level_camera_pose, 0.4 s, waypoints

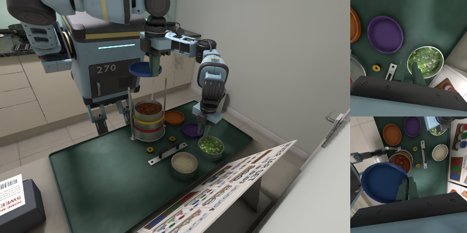R -52 248 585, -1 100 0, 63 0 -78, 5. L 161 493 561, 1 100 0, 75 -1 -66, 18. Base. Camera 572, 5 59 80, 100 -9 0
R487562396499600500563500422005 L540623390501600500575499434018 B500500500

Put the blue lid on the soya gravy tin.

R487588396500600500563500422000
